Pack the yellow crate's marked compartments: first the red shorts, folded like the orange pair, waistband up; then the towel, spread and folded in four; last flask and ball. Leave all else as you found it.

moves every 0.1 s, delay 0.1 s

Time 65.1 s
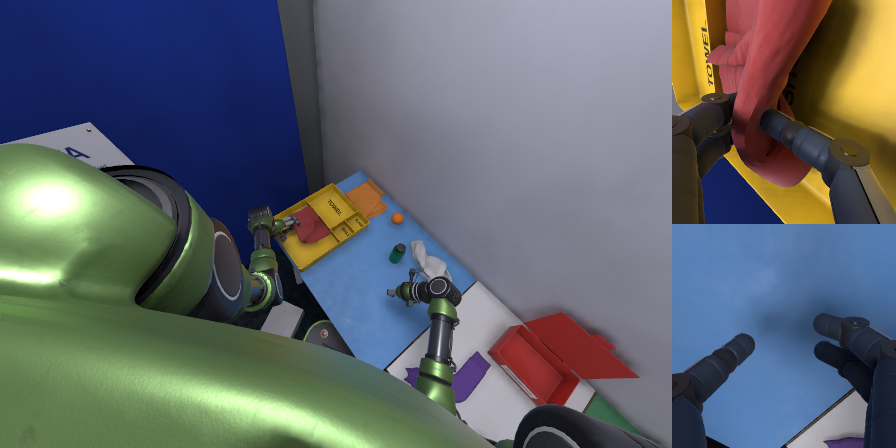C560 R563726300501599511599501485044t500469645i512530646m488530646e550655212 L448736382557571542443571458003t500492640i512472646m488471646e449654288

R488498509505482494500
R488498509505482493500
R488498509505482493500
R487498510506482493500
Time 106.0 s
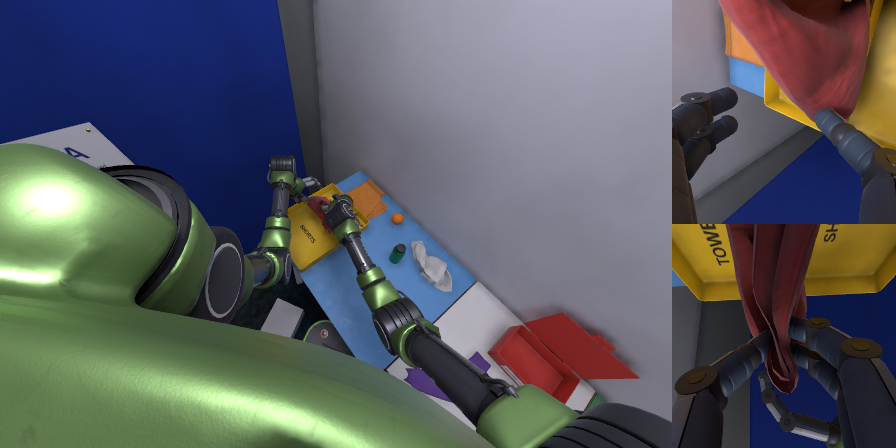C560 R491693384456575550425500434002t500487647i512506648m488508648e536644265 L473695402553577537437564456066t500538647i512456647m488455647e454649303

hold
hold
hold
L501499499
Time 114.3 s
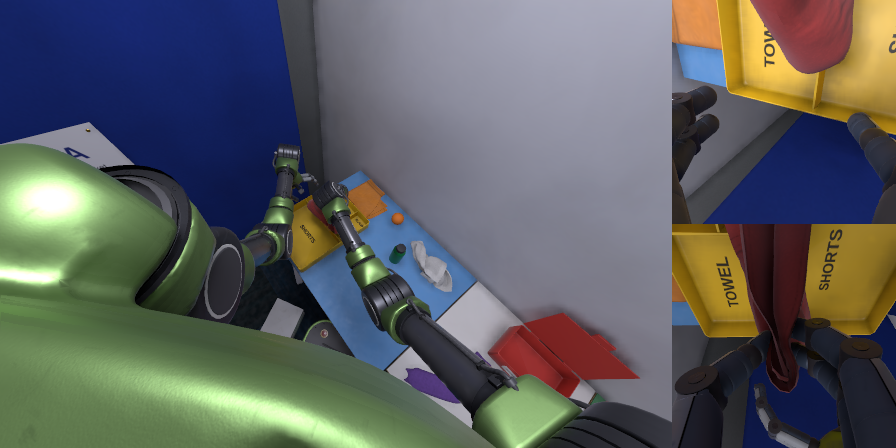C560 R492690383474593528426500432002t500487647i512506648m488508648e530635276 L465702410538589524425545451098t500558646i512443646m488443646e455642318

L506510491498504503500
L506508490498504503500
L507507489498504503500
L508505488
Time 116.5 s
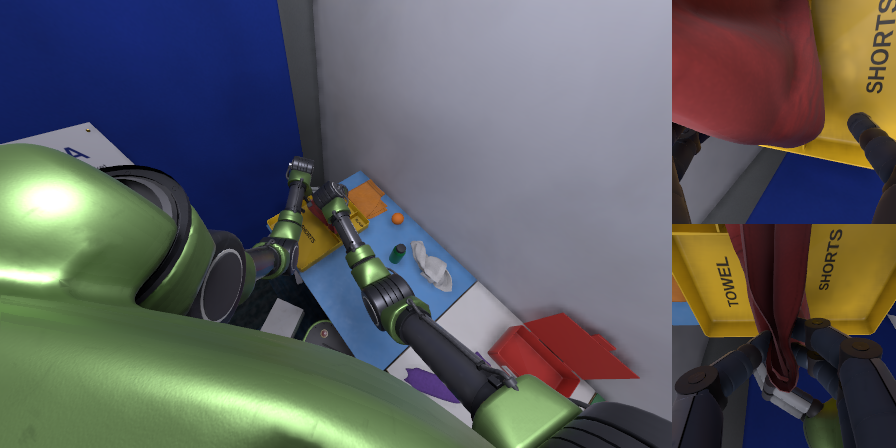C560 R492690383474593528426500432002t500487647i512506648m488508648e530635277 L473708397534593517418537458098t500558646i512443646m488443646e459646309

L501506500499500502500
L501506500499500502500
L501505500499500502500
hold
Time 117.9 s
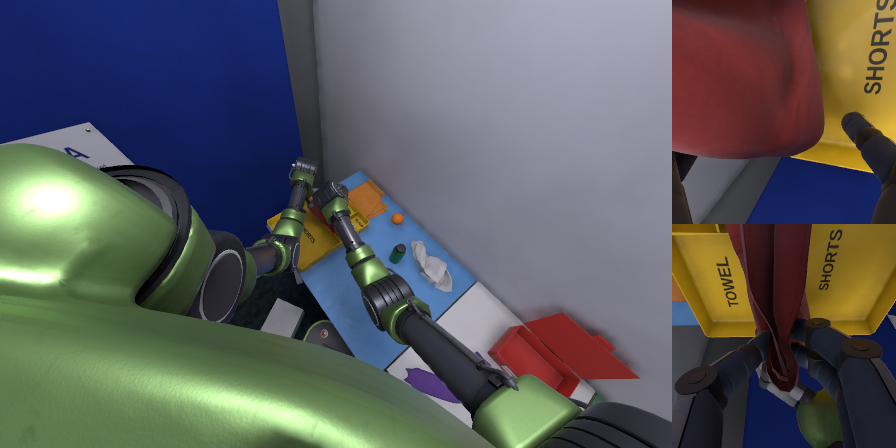C560 R492690383474593527426500432002t500487647i512506648m488508648e530635277 L474711398531594515416534457087t500553646i512449646m488449646e460645311

Lt500495500i500506500m500506500
Lt500495500i500505500m500505500
Lt500495500i500505500m500505500
Lt500495500i500505500m500505500
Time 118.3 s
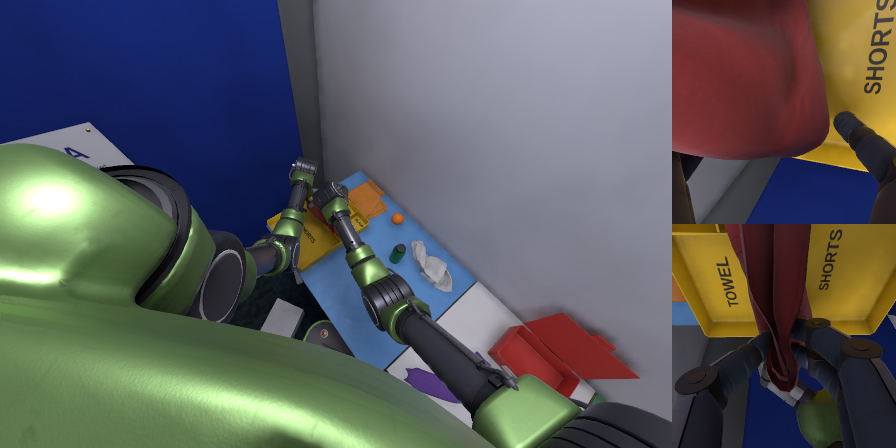C560 R492690383474593528426500432002t500487647i512506648m488508648e530635277 L474711398531594515416534457073t500546646i512456646m488456646e460645311

Lt500495500i500505500m500505500
Lt500495500i500505500m500505500
Lt500495500i500505500m500505500
Lt500495500i500505500m500505500
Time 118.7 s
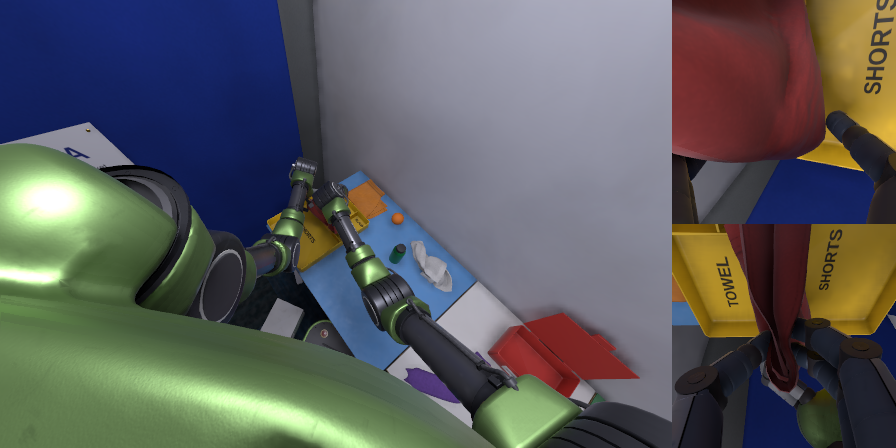C560 R492690383474593528426500432002t500487647i512506648m488508648e530635277 L474711398531594515416534457062t500540646i512461646m488461646e460645311

Lt500495500i500505500m500505500
Lt500495500i500505500m500505500
Lt500495500i500505500m500505500
Lt500495500i500505500m500505500
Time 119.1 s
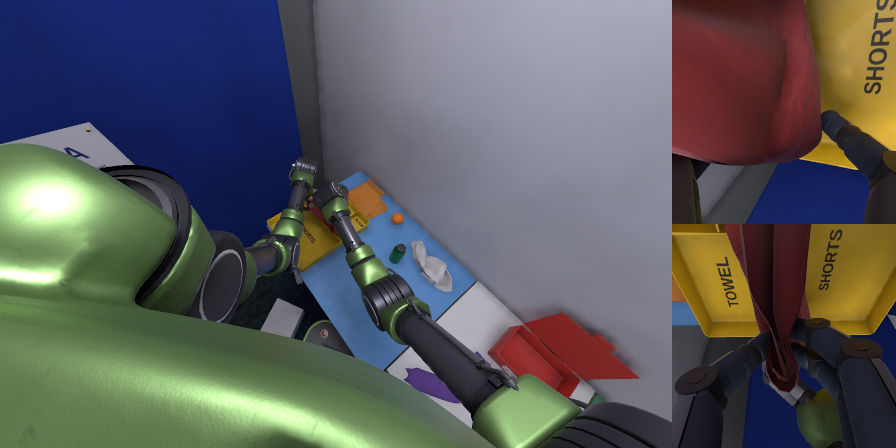C560 R492690383474593528426500432002t500487647i512506648m488508648e530635277 L474711398531594515416534457051t500535646i512467646m488467646e460645311

Lt500495500i500505500m500505500
Lt500495500i500505500m500505500
Lt500494500i500505500m500505500
Lt500494500i500505500m500505500
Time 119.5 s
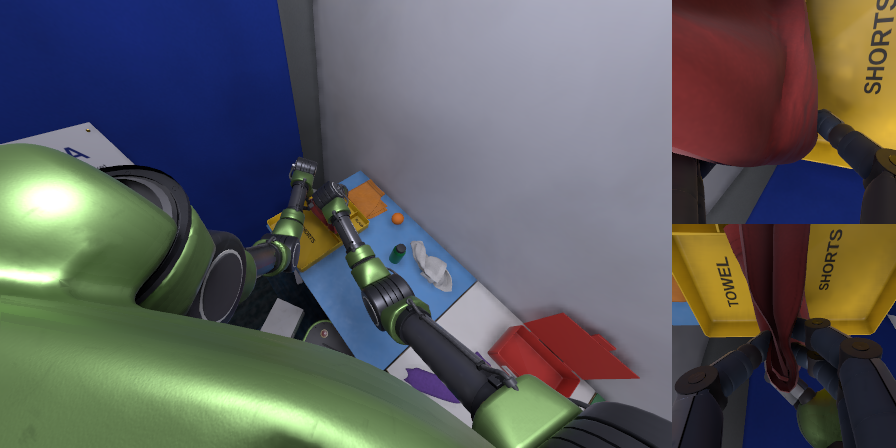C560 R492690383474593528426500432002t500487647i512506648m488508648e530635277 L474711398531594515416534457039t500529646i512472647m488473646e460645311

Lt500494500i500505500m500505500
Lt500494500i500505500m500505500
Lt500494500i500505500m500505500
Lt500494500i500505500m500505500
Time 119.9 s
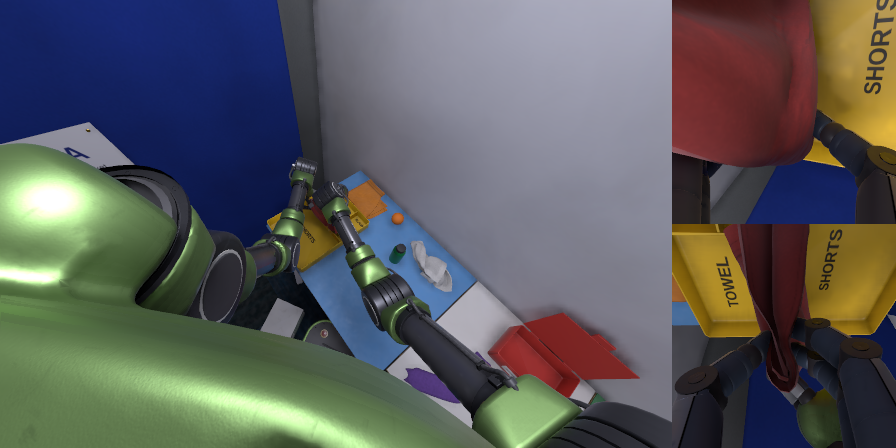C560 R492690383474593528426500432002t500487647i512506648m488508648e530635277 L474711398531594515416534457027t500522646i512478647m488479646e460645311

Lt500494500i500505500m500505500
Lt500494500i500505500m500505500
Lt500494500i500505500m500505500
Lt500494500i500505500m500505500
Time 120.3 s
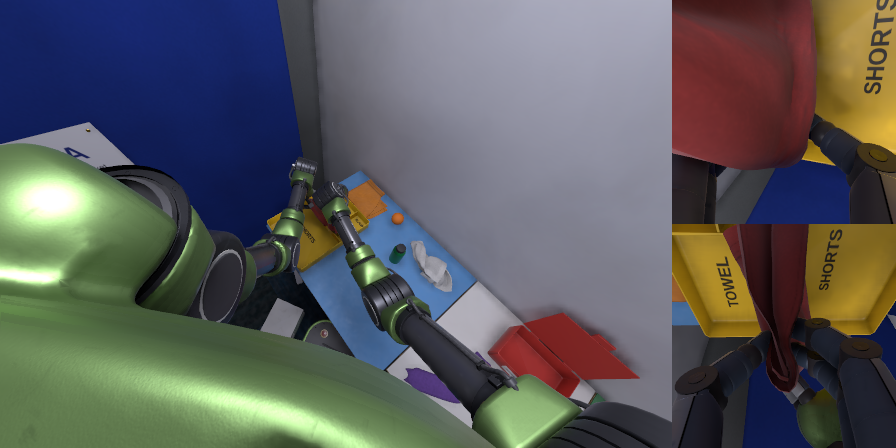C560 R492690383474593528426500432002t500487647i512506648m488508648e530635277 L474711398531594515416534457014t500515646i512483647m488484647e460645311

Lt500494500i500506500m500505500
Lt500493499i500506500m500505500
Lt500492499i500506500m500506500
Lt500497499i500507499m500506500
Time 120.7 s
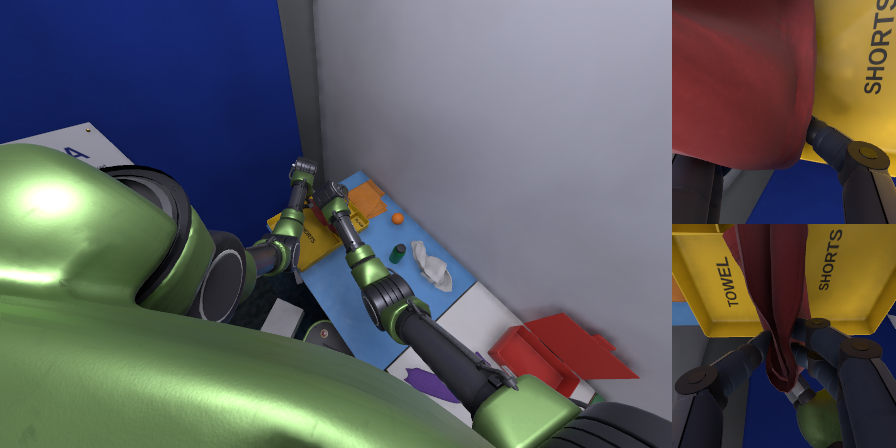C560 R492690383474593527426500432002t500487647i512506648m488508648e530635277 L474711398531594515416534457005t500510647i512487648m488488647e460645311

Li500504498m500508499
Li500503498m500509498
Lm500509499
Lt500492497i500505499m500505498
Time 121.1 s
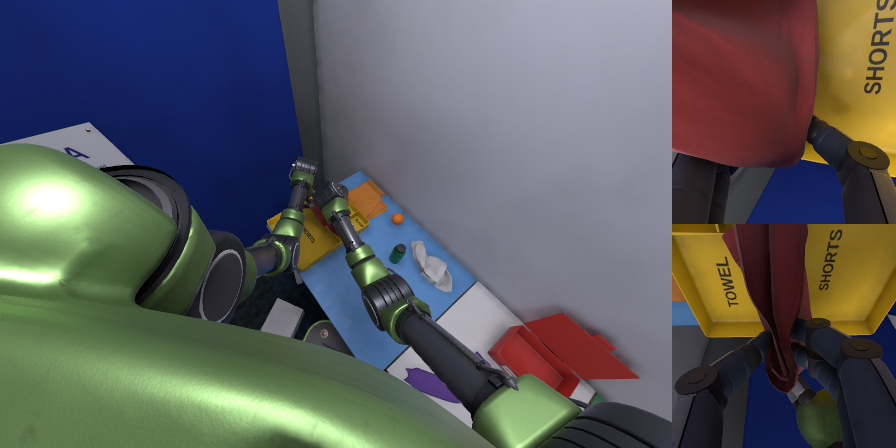C560 R492690383474593527427500432002t500487647i512506648m488508648e530635277 L474711398531594515416534457005t500512648i512488647m488492649e460645311

Lt500488495i500509497m500508496
Lt500483493i500512496m500511494
Lt500483492
hold
Lt500484493
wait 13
L500498500502500500500
R501499498501500501500 L500496501503500501500
R501500498502500502500 L499495503504500501500
R501500498503500502500 L499494504504499501500
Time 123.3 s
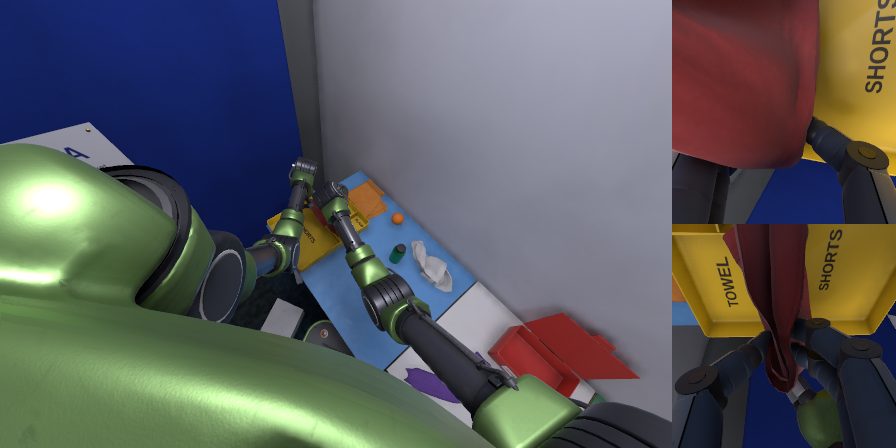C560 R492690383474593528427500432002t500487647i512506648m488508648e530635276 L474711398531594516416535457003t500510647i512489648m488491648e460645311

R501500498503500502500 L498494505505499501500
R501500498503500503500 L498493505505499500500
R501501497503500503500 L498493506506499500500
R501501497504500503500 L498492506507499500500
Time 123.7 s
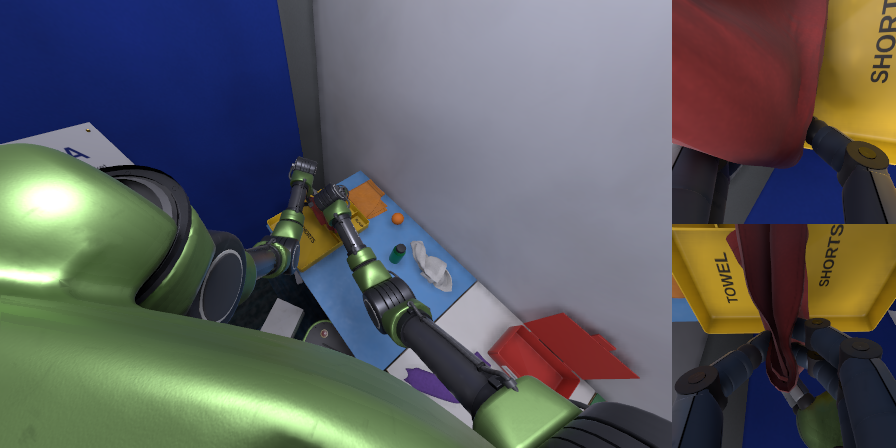C560 R492690383472591530427500432002t500487647i512506648m488508648e531636275 L473709400530593521416536458003t500510647i512489648m488491648e460646310

R501501498504500503500 L498492506507499501500
R501501498504500504500 L498491505507498501500
R501501498504500504500 L499490505507498501500
R501501497504500504500 L499490504508498501500i500511495
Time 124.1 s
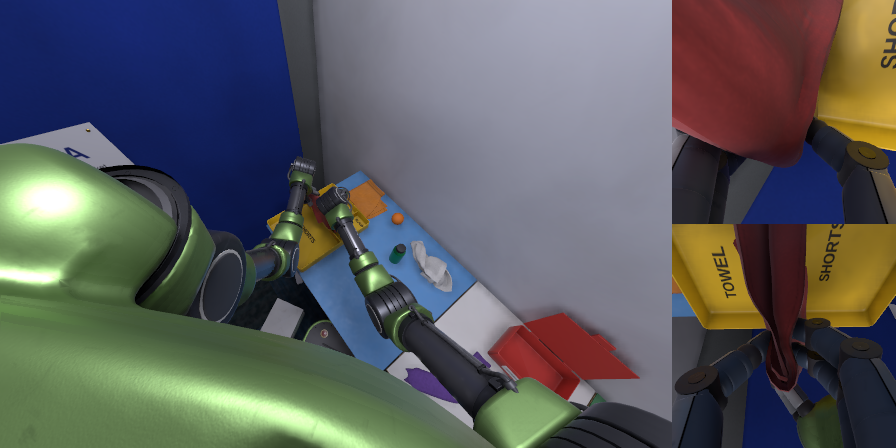C560 R492691383469589534427500432002t500487647i512506648m488508648e532638273 L472707403529592528417539460003t500510647i512489648m488491648e460647308

R501501497504500504500 L499490504508499501500
R501502497504500504500 L499490502508499501500
R501502497505500504500 L499489502508499501500
R501502498505500504500 L499489502508499502500
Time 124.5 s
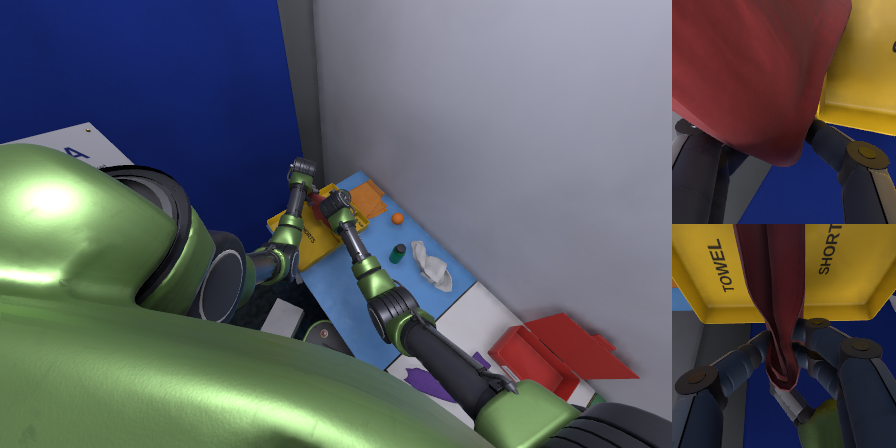C560 R492692382465586537427500432002t500487647i512506648m488508648e534640270 L472705404528589536417541462003t500510647i512489647m488491648e459648305

R501502497505500504500 L499489501508499502500
R501502498504500504500 L500490501508499502500
R501501498504500504500 L500489501508499501500
R501501498504500504500 L500490500508500501500
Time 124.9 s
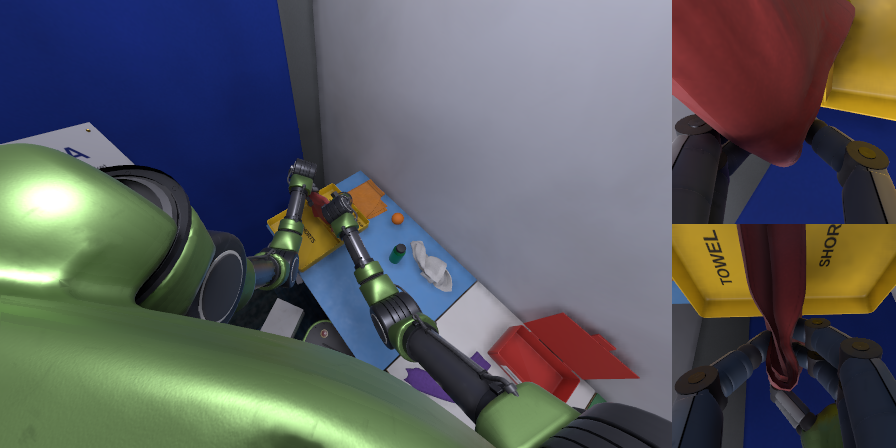C560 R492693382462583541427500432002t500487647i512506648m488507648e535642268 L471701406525586544417542465003t500510647i512489647m488491648e459650302

R502502497504500504500 L499490500508499501500
R502501497504500503500 L500490500507499502500
R501501498504500503500 L500490500507499502500
R501501498504500503500 L500491499506500502500
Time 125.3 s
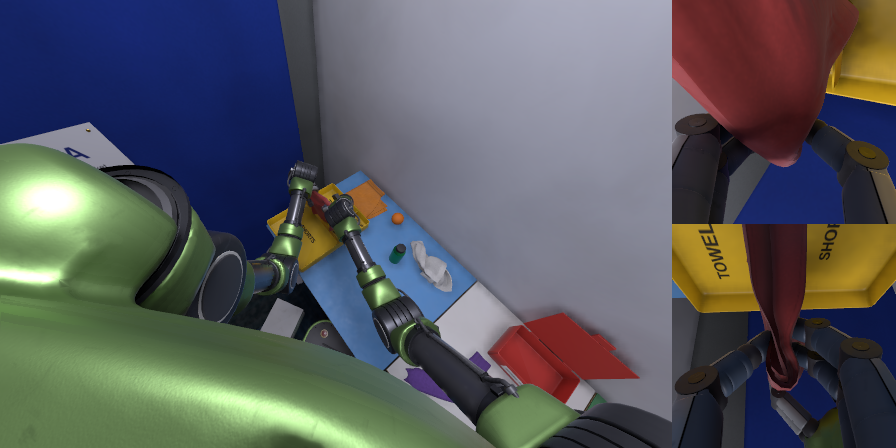C560 R492693382458579545427500432002t500487647i512506648m488507648e536643265 L471699407524583551416544468003t500510647i512489647m488491648e459651298

R501502498503500503500 L500491499506500501500
R501501498503500503500 L500491499505500501500
R501500498 L500492498505500501500
R501500498502500502500 L500494498504500501500
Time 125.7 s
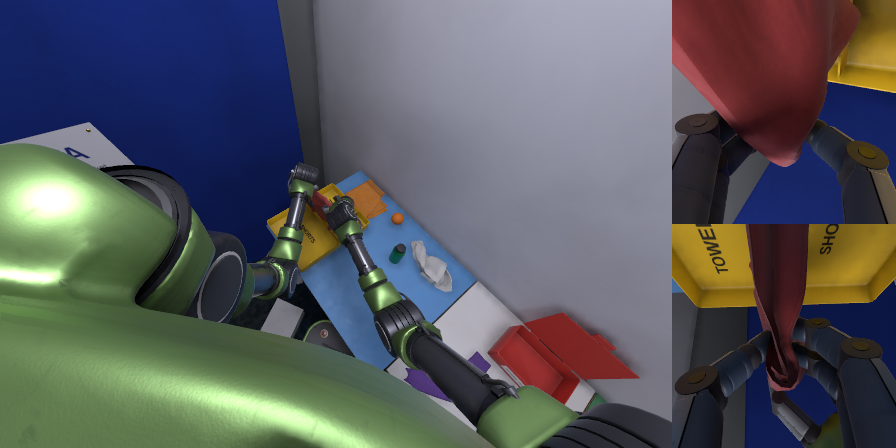C560 R492694382456576547427500432002t500487647i512506648m488507648e537644264 L471696407522580556416545470003t500510647i512489647m488491648e459652296

L501496498
hold
hold
L500498499
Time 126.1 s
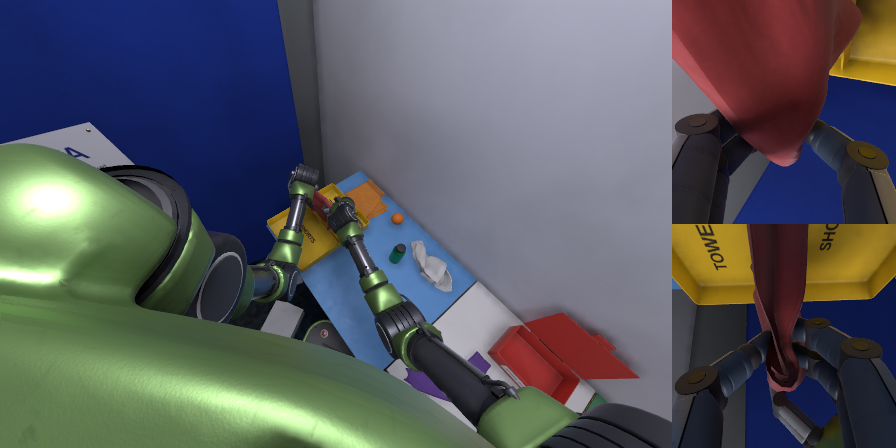C560 R492694382454575549427500432002t500487647i512506648m488507648e538645263 L471695407522578559415545472003t500510647i512489647m488491648e459652294

hold
hold
hold
hold
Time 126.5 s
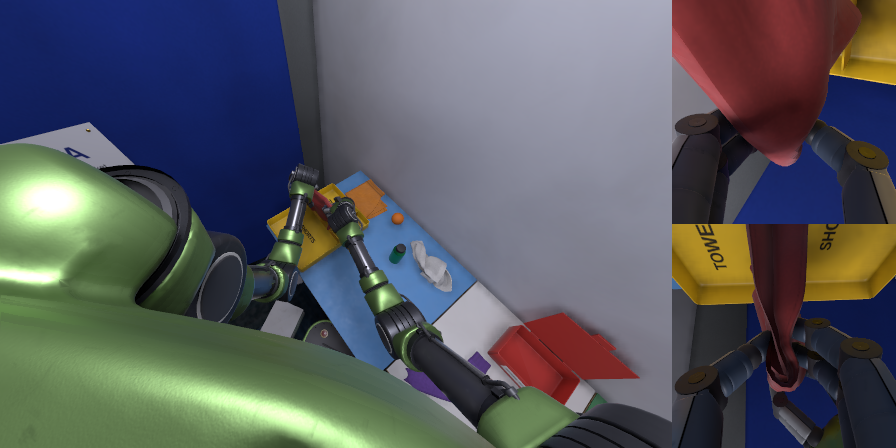C560 R492694382454574549427500432002t500487647i512506648m488507648e538645263 L471695407522578559415545472003t500510647i512489647m488491648e459652294

hold
hold
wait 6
R498499498 L499499498500499500500
R496499497 L496499498
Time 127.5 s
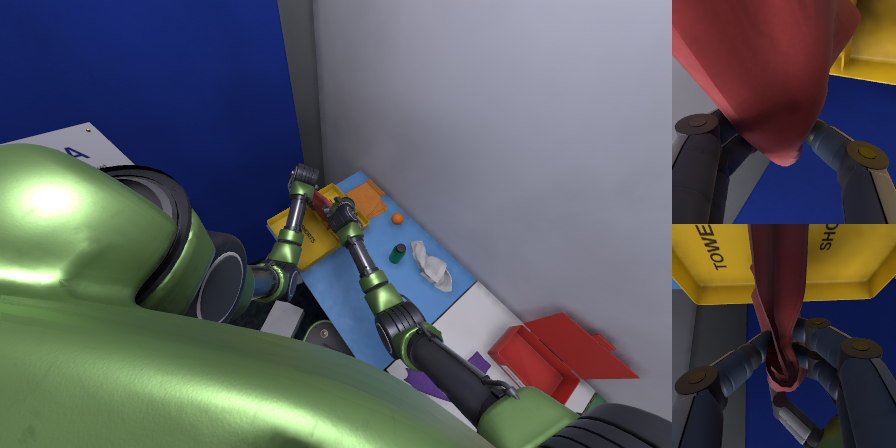C560 R492694382454574549427500432002t500487647i512506648m488507648e538645263 L471695407522578559415545472003t500510647i512489647m488491648e459652294

R493499496 L493499497
R491499495 L491498496
R489499495 L490498496500499500500
R489499494 L490498496
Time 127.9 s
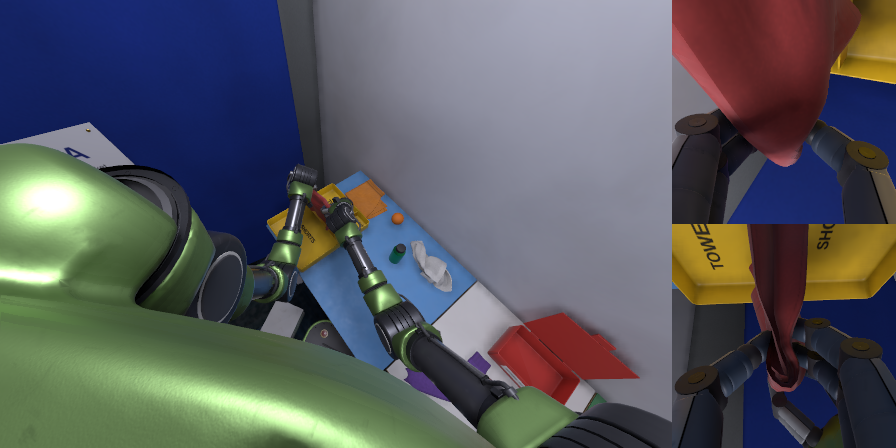C560 R490694382454574549427500432002t500487647i512506648m488507648e537645263 L469695406521578559416545471003t500510647i512489647m488491648e458652293

R490499495 L490499496
R492499496 L492499496
R494499497 L495499497
hold
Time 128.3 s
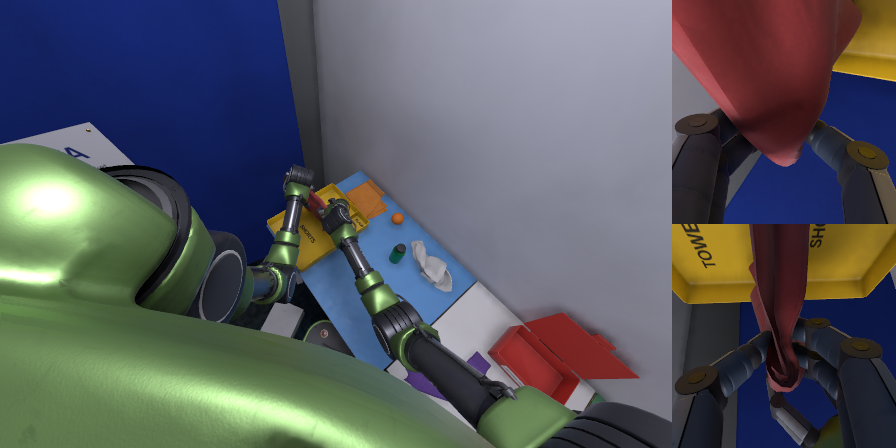C560 R487694381454574549427500432002t500487647i512506648m488507648e536645263 L466695406521578559416545470003t500510647i512489647m488491648e458653293

hold
hold
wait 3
R501502498e500503501 L500502499e500503501
R501510498e500511501 L500509499e500511501
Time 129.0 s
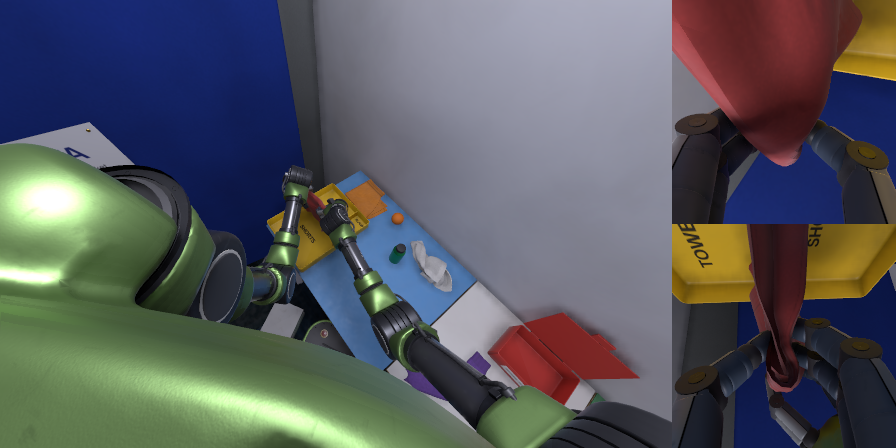C560 R486694380454575549427500432002t500487647i512506648m488507648e536644263 L465695405521578559416545470003t500510647i512489647m488491648e457653292

R501520498e500520501 L500519499e500520501
R501528498e500526501 L500528499e500526501
R501533499e500528502 L501533499e500529501
R501533499e500528502 L501533499e500529501
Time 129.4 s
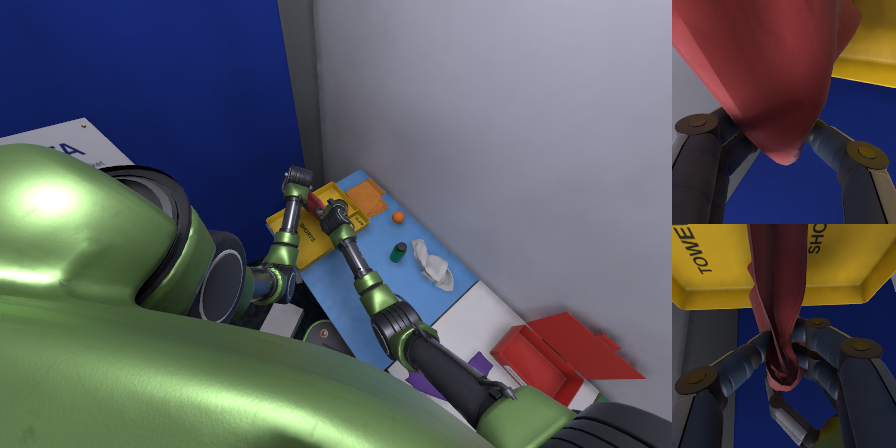C561 R487698376455575549426500433002t500487647i512506648m488507648e535648258 L467698402521578559415545471003t500510647i512489647m488491648e457656288

R501530499e500528501 L501530498e500529501
R501523498e500529500 L500523498e500528501
Re500522500 Le500521502
R500506498
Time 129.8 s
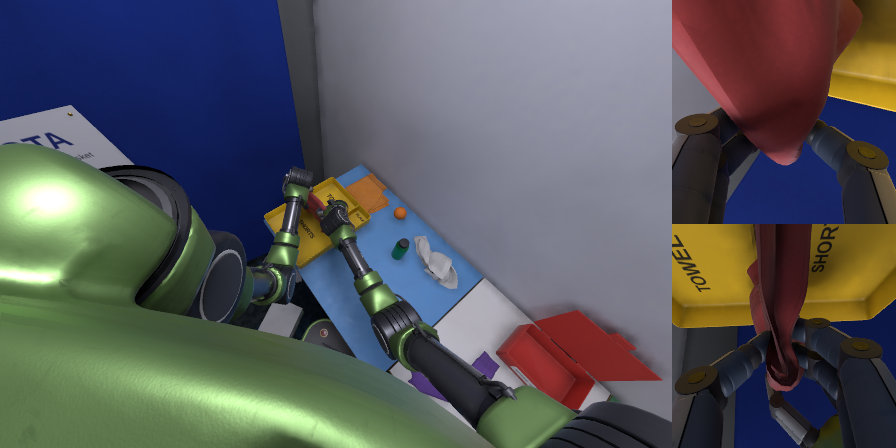C561 R489697374455574549426500433002t500487647i512506648m488507648e537646256 L469697399521578559415545471003t500510647i512489647m488491648e460654286

hold
hold
hold
hold
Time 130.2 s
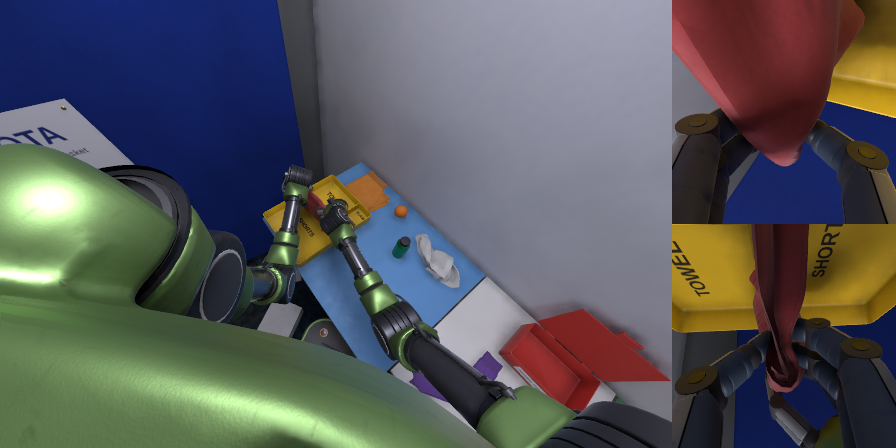C560 R491695379454574548427500432002t500487647i512506648m488507648e541645262 L470695404520578559416545470003t500510647i512489647m488491648e462653291

R501499499
hold
hold
hold
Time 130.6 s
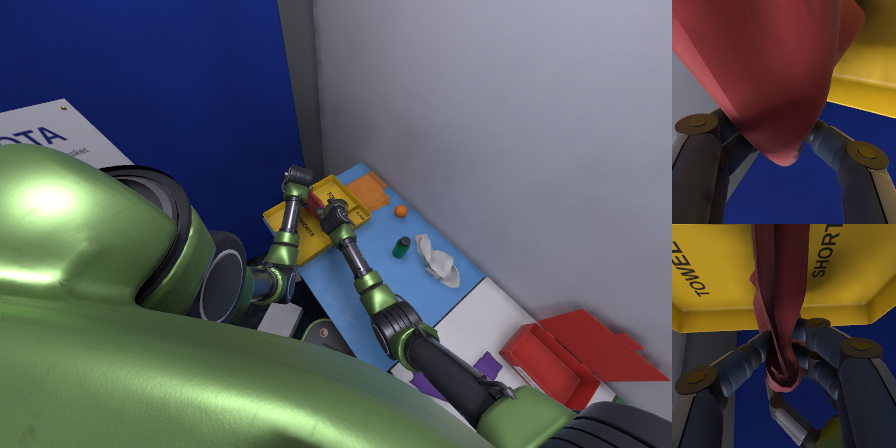C560 R491695379454575548427500432002t500487647i512506648m488507648e541645262 L470695404520578559416545470003t500510647i512489647m488491648e462653291

R498501497 L498502497500499499500
R495504495501500499500 L495504496
R492507493 L492507494500500498500
R491508493 L490507493500500498500
R491508493501501499500 L490508493500500498500
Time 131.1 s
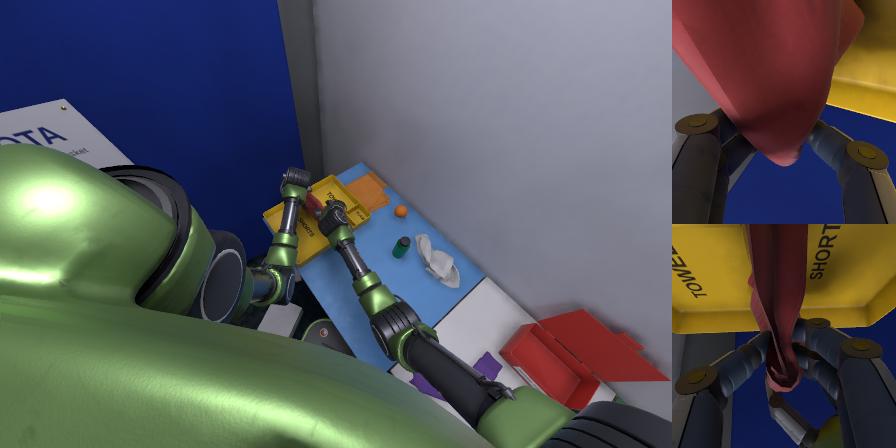C560 R489696378455574549427501432002t500487647i512506648m488507648e540645262 L468696404521578559417546469003t500510647i512489647m488491648e462653290

R491508493 L491507493500500498500
R491507493 L491508493499500498500
R492508492501500499500 L491508493499500498500
R492508492 L491508493500500498500
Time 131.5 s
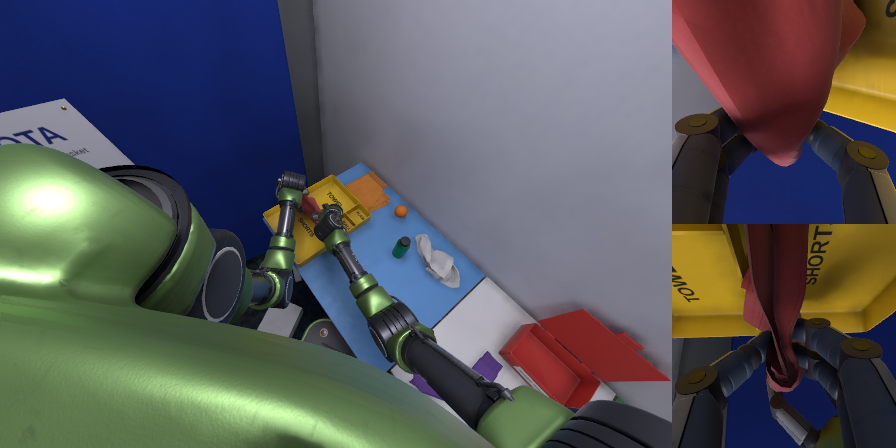C560 R486699377456574550427502432002t500487647i512506648m488507648e539645262 L465699402523578559418548469003t500510647i512489647m488491648e461654288

R492508492501500499500 L491508493500500498500
R492508493502501499500 L491508493500500498500
R492508493 L491508493500501498500
R492508493502501498500 L492508493500501498500
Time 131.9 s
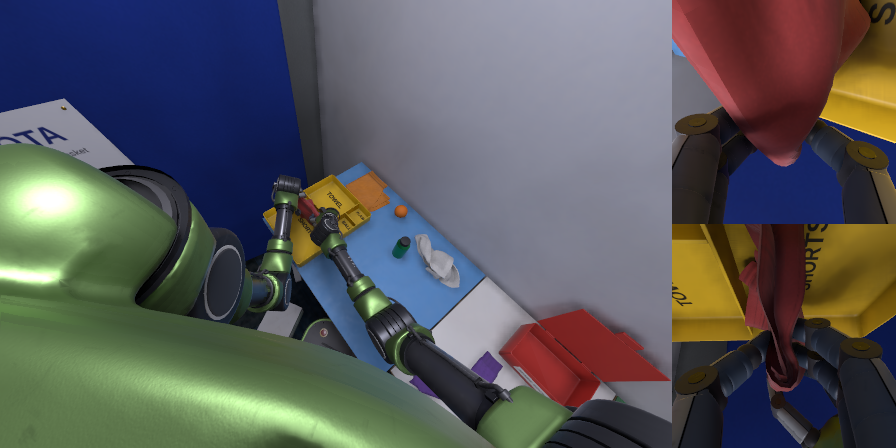C560 R483702375457574551426503432002t500487647i512506648m488507648e538645261 L462702400525577559419549469003t500510647i512489647m488491648e460654286

R492508492 L492508493501501498500
R492508492502501498500 L492508493501501498500
R492508492 L492508492501501498500
R492508492502501499500 L492508492500501498500
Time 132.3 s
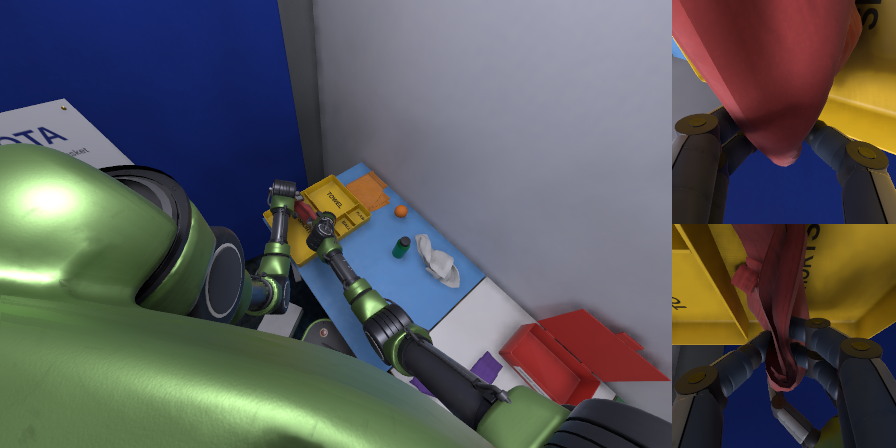C560 R481704373458574553426506433002t500487647i512506648m488507648e536645260 L460705398527576559420551470003t500510647i512489647m488491648e460654284

R492508492502501499500 L492508492500500498500
R492508492502501499500 L492508493500501498500
R493508492502501498500 L492508493500501498500
R493508492 L491508493500501498500
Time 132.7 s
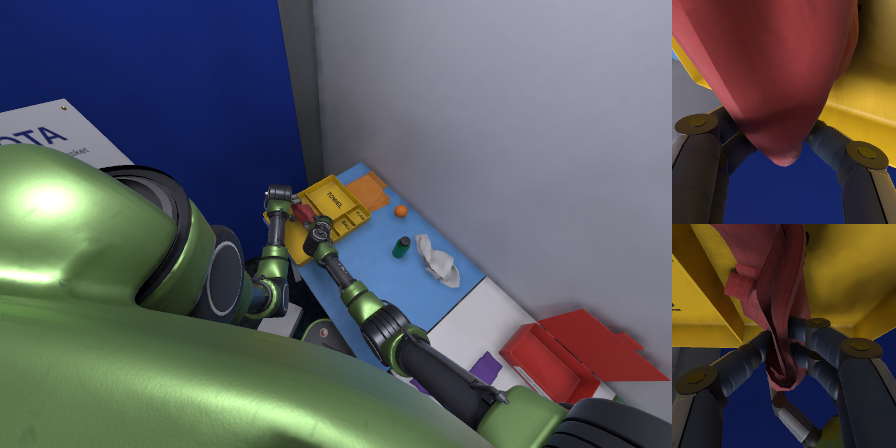C560 R478707371460574555425508434002t500487647i512506648m488507648e535644260 L457708396529576559420553471003t500510647i512489647m488491648e459655282

R492508493502501498500 L492508493500500498500
R495506494 L494506494500500498500
R497503496
R499500497500500500500 L499500498
